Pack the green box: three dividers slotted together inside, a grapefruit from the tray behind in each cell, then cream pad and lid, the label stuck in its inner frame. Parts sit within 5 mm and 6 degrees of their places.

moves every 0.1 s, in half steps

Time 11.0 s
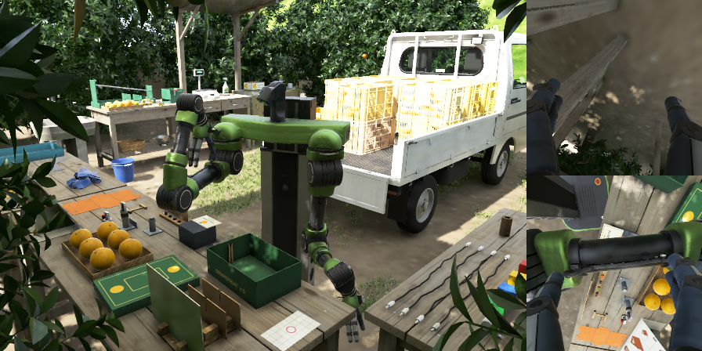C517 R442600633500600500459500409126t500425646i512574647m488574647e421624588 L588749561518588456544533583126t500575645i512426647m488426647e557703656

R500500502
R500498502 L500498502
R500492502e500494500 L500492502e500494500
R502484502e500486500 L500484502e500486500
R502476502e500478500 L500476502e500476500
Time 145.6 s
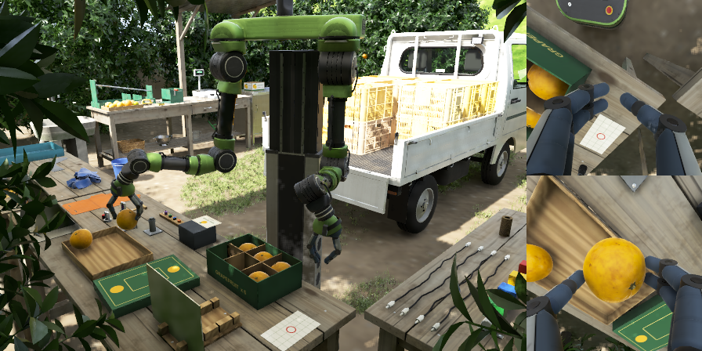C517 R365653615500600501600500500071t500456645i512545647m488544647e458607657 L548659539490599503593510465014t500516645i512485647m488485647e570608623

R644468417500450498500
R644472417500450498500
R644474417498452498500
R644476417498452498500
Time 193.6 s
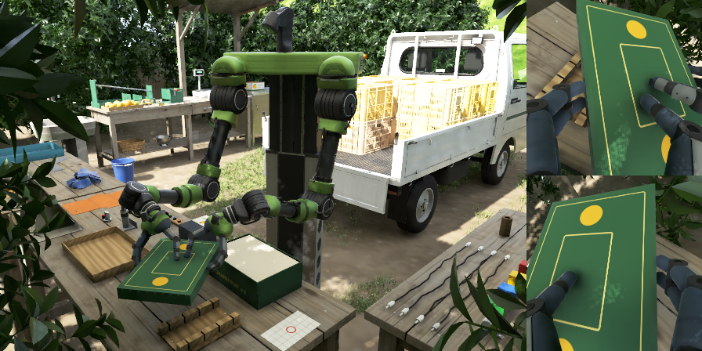C517 R423646513517571432402520496098t500442645i512558647m488558646e442627622 L455646514455568443411473538068t500542645i512457647m488458647e552637601

R560514426498462502500i500490501 L546512466498464502500
R554512438500468502500m500491501 L538510472498470502500
R542508454500476502500m500491501 L526506478500478502500
R528504476500484500500 L516502488i500508500
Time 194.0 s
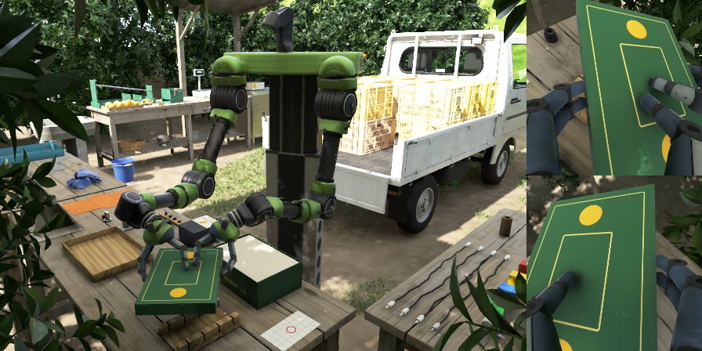C517 R431648501528571435404518478098t500442645i512557647m488557646e439619610 L462649509466568435406473521067t500542645i512458647m488458647e555638603

R518502490m500490501
Ri500490500 L500498500498498500500
hold
hold
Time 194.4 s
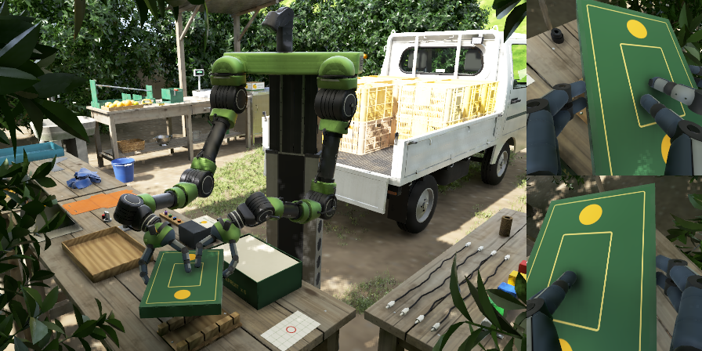C517 R433649500530571436405518475097t500442645i512557646m488557647e439617608 L463649508468568434405473518067t500542645i512458647m488458647e555638603

L498496500m500508499
hold
Li500509499 B499499501
B498498503
B497496505
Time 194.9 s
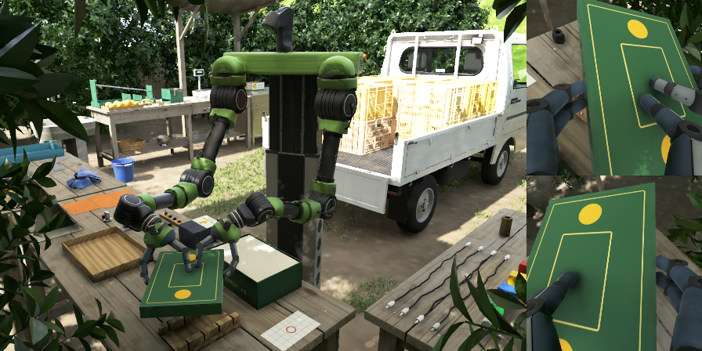C517 R433649500530571436405518475097t500442645i512557646m488557647e439617608 L464649508469568434405474518067t500542645i512459647m488458646e555638604

Ri500490501 B496495506
B495494507
B494494508
Rt500501501 B493493509
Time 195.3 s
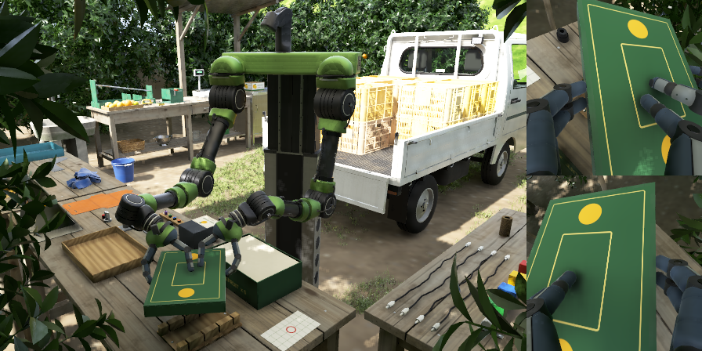C517 R435649501532571437406518473097t500442645i512557646m488556647e439617609 L466649509470568433405474516067t500542645i512459646m488459646e555638607

Li500508500 B493492509
B493492510
B493492510
Lm500508500 B493492510
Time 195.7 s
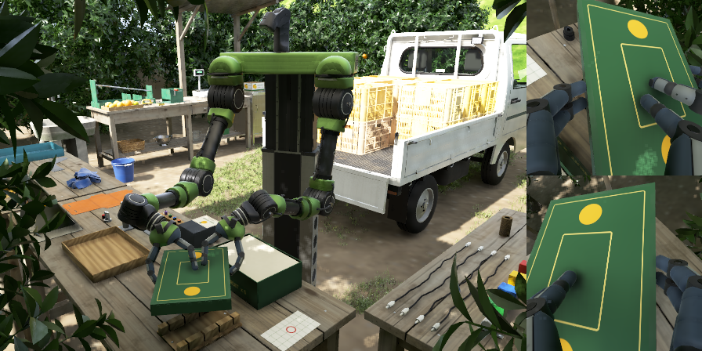C517 R438649502534571438406518470097t500442646i512557646m488556647e438617611 L468649512472568432404474513067t500542645i512458647m488458646e554638612

Rt500501500i500490502 B493492509
B494493509
B495494508
Ri500490501 B495495507
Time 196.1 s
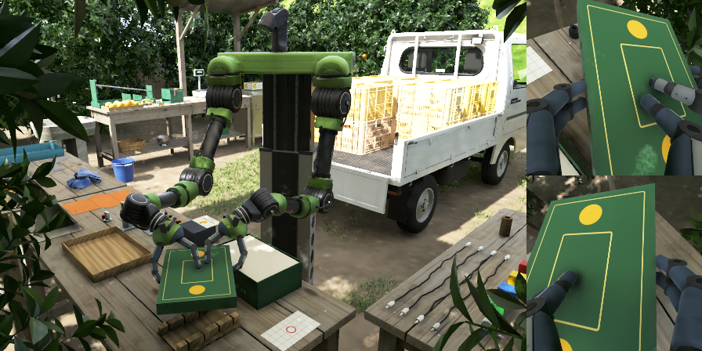C517 R440649504535571439407518468097t500442646i512557647m488557647e438617612 L470649514474568431404474511067t500542645i512458647m488458647e554638616

B496495505
B497496504
B498498503
Rt500501499
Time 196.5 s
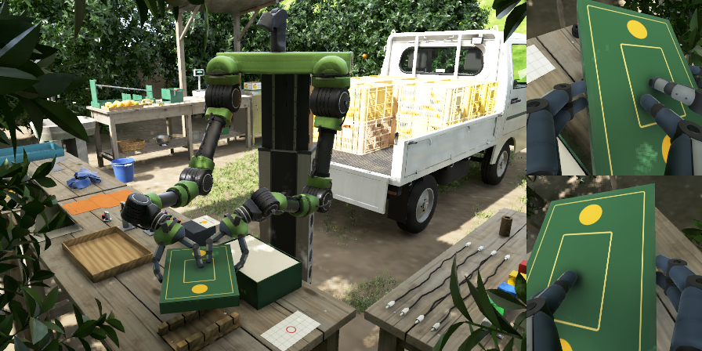C517 R441649505536571439408518466097t500442646i512557647m488557647e438617613 L471649515474568431404474510067t500542645i512458647m488458647e553638618

B499499501
Li500508499 B499498502
Ri500490500 B498497504
B497496505
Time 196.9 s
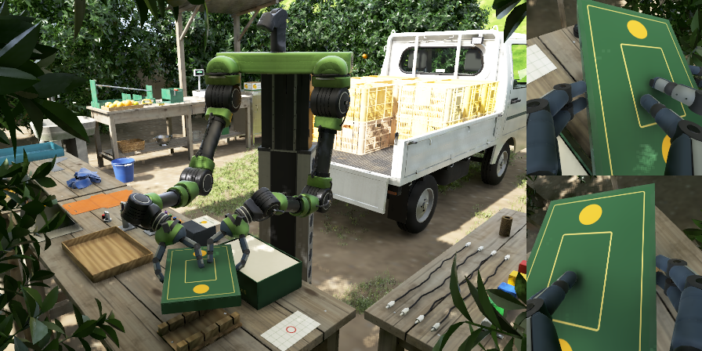C517 R442649504536571439408518466097t500443645i512557647m488556647e438617613 L472649515475568431404474509067t500542645i512459646m488458647e553638619

B495495506
Rt500500501 B494494507
Ri500490501 B493493509
B493492510
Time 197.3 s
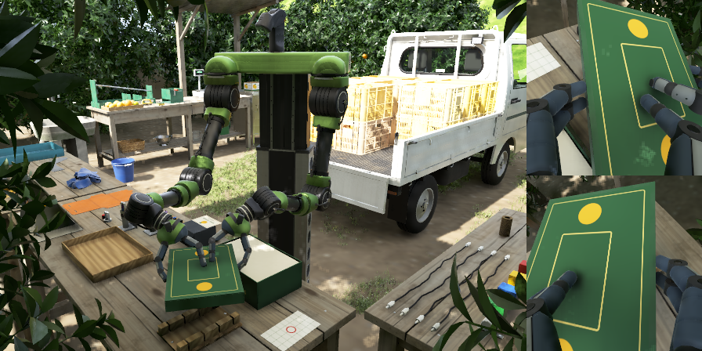C517 R444649506537571440408518464097t500443645i512556646m488556647e437617614 L473649518476568430404474507067t500542645i512459646m488458647e553638623

Rm500491501 B493492510
B493492510
B493492510
Li500508500 B493492510
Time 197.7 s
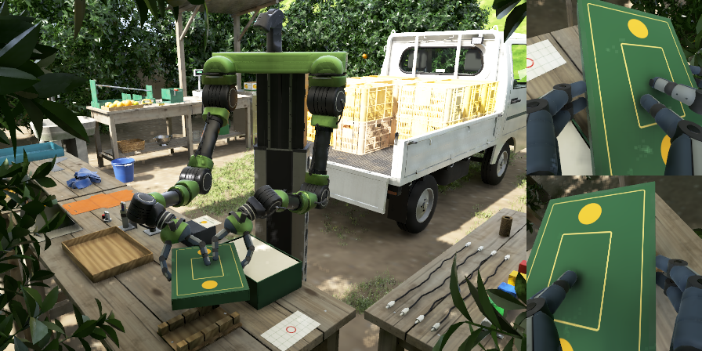C517 R446649508539571441410518461097t500443646i512556646m488556647e437617616 L476649520478568430404474504067t500542645i512459646m488458647e552638628

B494493509
B494493508
B495494507
Li500508500 B496495506
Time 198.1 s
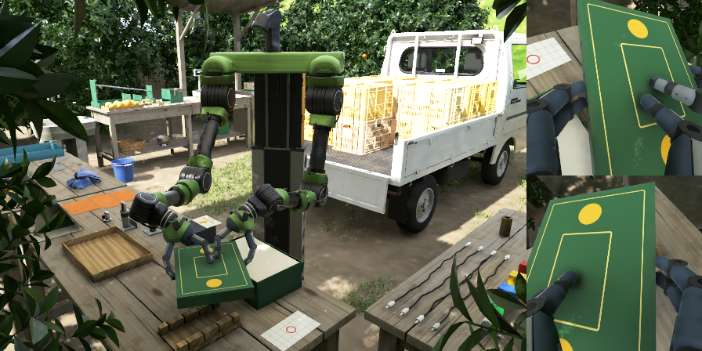C517 R448649509541571442411518459097t500443646i512556646m488556647e436617617 L477649522480568429404474502067t500542645i512458647m488458647e551638632

B497496505
B497497503
hold
B499500501
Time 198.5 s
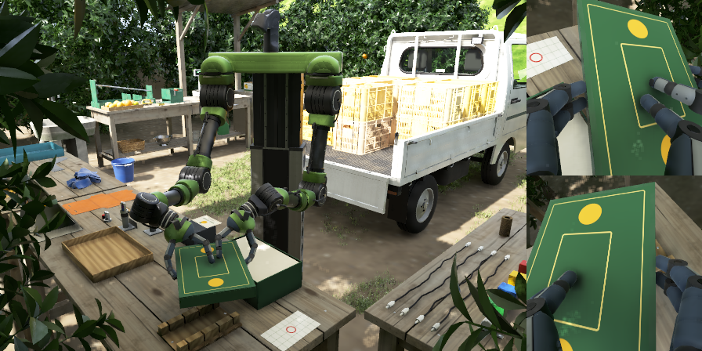C517 R449649510541571443411518458097t500443646i512556646m488556647e436617618 L478649523481568429404474501067t500542645i512458647m488458647e551638634

Ri500490502 B499499502
B498498503
B497496504
Ri500490501m500492501 B496495506
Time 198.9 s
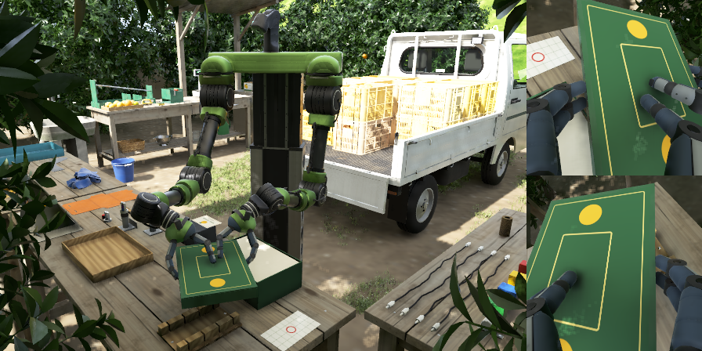C517 R450649510542571443411518458097t500443646i512557647m488556647e436617618 L479649524481568429404474500067t500542645i512458647m488458647e550638635

B495494508
B494493508
Lm500508499 B493492509
B493492509
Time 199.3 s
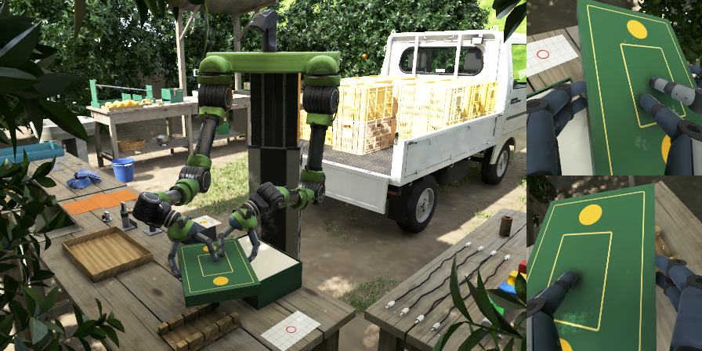C517 R452649512543571444412518456097t500443646i512557647m488556647e435617619 L480649526483568429404474498067t500542645i512458647m488458647e549638639

Rt500499500 B493492510
Rt500499499i500490500 B493492510
B493492510
B494493509
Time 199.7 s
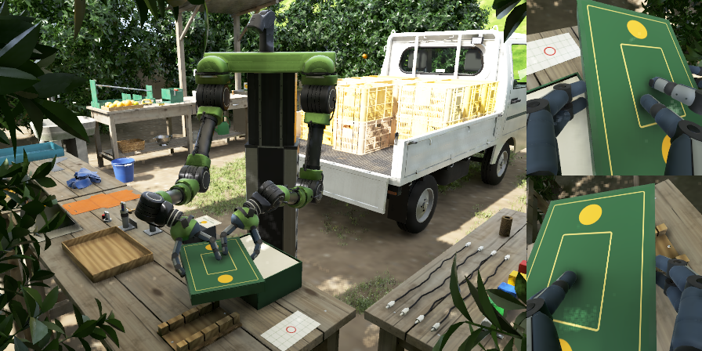C517 R454649514544571445413518453097t500442645i512556647m488556647e434617621 L482649529485568428404474496067t500542645i512458647m488458646e548638643

Li500508499 B494493509
Rt500500501 Lm500508500 B494494508
Rt500501501 Li500508499 B495495507
B497496505
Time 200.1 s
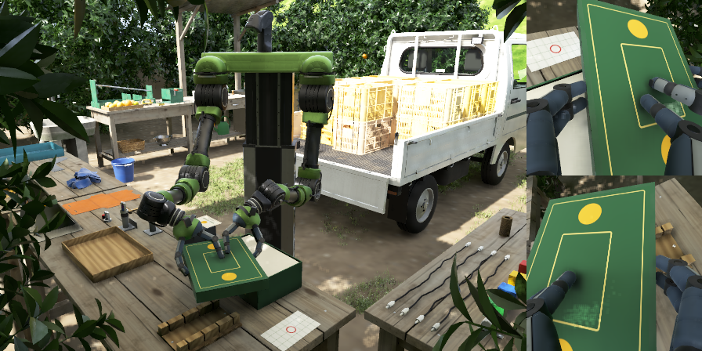C517 R456649516546571446415518451098t500442645i512556646m488556647e434617622 L484649531487568428404474493067t500542645i512459646m488458646e547638647

B498497504
B498498502
hold
Li500508500 B499499501
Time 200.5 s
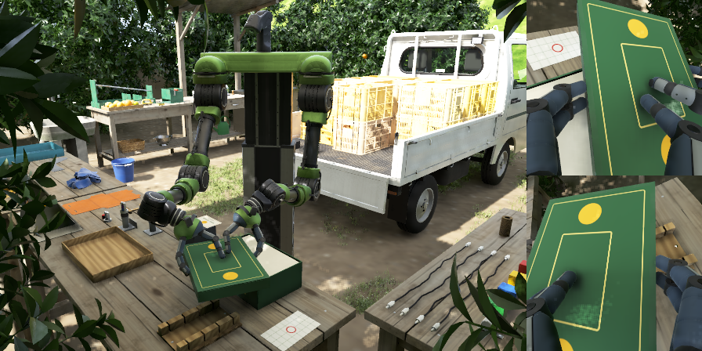C517 R456649516546571447415518451097t500442646i512557646m488557647e434617622 L484649532487568428404474492067t500542645i512459646m488458647e547638648

B499498503
Rt500501500i500490501 B497496504
B496495505
B495495507
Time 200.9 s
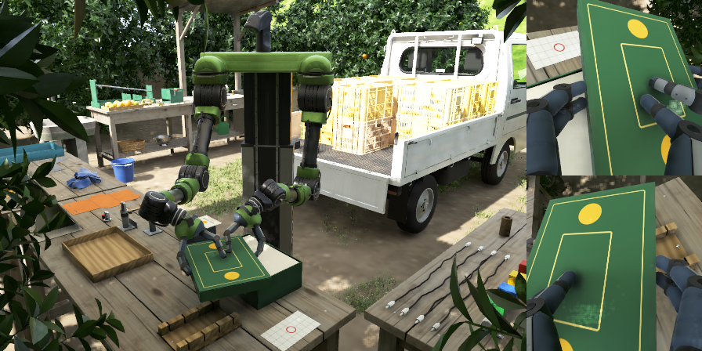C517 R457649517547571447415518450097t500442646i512557646m488557647e433617623 L485649533488568428404474491067t500542645i512458646m488458647e546638650

Rt500501500 B494494508
B494493509
B493492509
Rm500492500 B493492510
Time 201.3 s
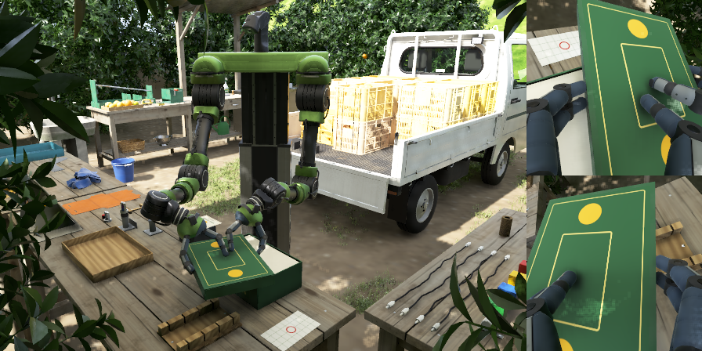C517 R459649519548571448417518448097t500442645i512557646m488557647e433617624 L486649535490568427404474489067t500542645i512458646m488458647e545638654

Rt500501500 B493492510
R506498506 B493492510
B493492509
B493493509
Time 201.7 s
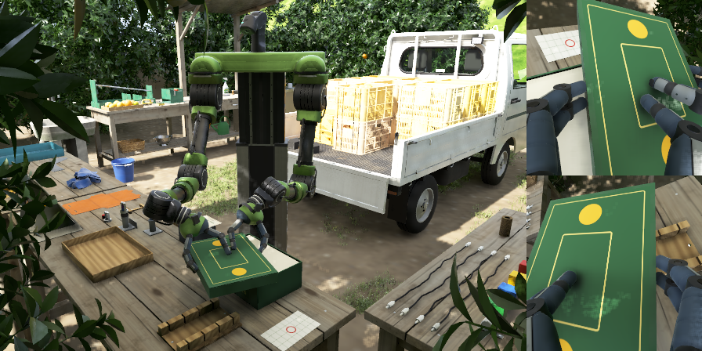C517 R461649521549571449418518445097t500442645i512557646m488557646e432617625 L488649538492568427405474486067t500542645i512458647m488458647e543638658

B494494508
Rm500492501 B495494507
B496495506
B497496505
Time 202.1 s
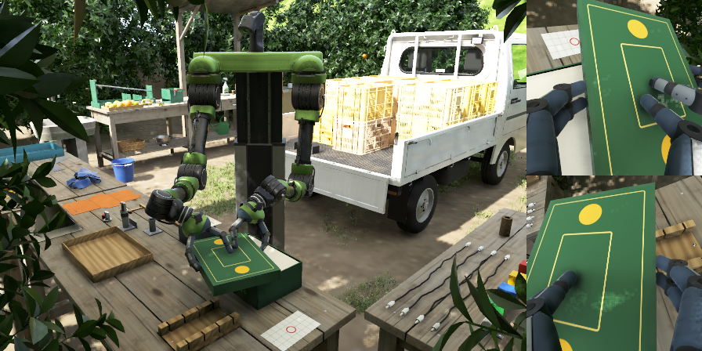C517 R463649523550571450419518444097t500443645i512557646m488557646e431617626 L489649541493568427405474484067t500542645i512458647m488458647e541638662

B498498503
Ri500490502
B499499501
Rm500491502 B499498502
